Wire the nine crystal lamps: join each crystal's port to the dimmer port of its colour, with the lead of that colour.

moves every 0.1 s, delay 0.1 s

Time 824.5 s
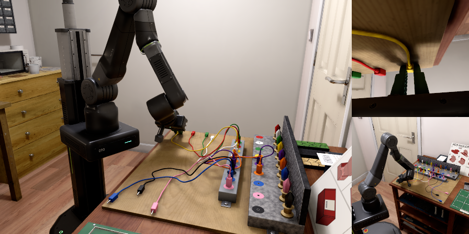C517 R503597512529564571407500538011e467471498

R504487494497499500500
R508476489492497499500
R513468485487495499500
R516465479484493499500
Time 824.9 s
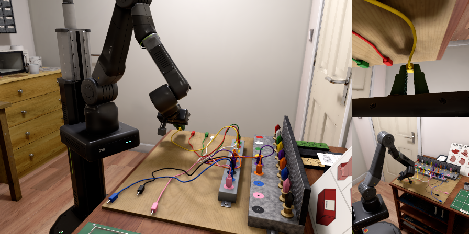C517 R506590508527570566406503535011e463467502

R518467472482493500500
R519471467482493500500
R520476465482493499500
R520482463482493499500
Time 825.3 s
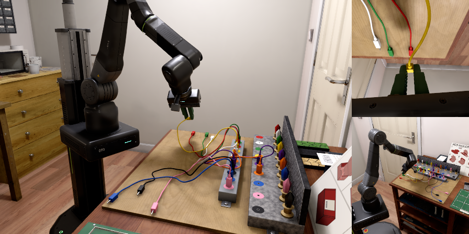C517 R514576496521585549403511522011e455460513

R520486462482493499500
R520488461481493499500
R519488461481493499500
R519488462481493499500
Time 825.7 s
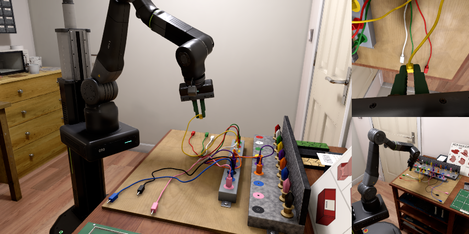C517 R523570478518595526402516508011e456460515

R520489462482492499500
R522490463482492499500
R524491465481493499500
R528493469481493499500
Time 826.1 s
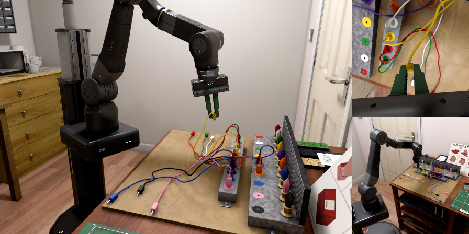C517 R533565462517598501402517492011e460462514

R533495473481493499500
R537498478481493499500
R540500482482493499500
R541502485482493499500
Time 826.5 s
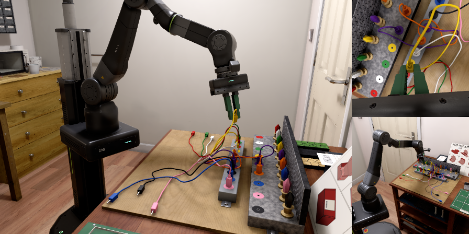C517 R548564450519595476404514477011e468466513

R540506487481493499500
R531518490481492499500
R521531494482493499500
R510539499483493499500
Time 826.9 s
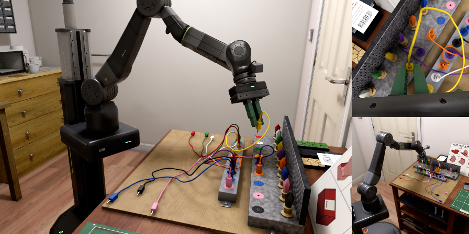C517 R564569445523585453407506464011e480474513

R502540503486494499500
R498532504493496499500
R497521502
R497510500
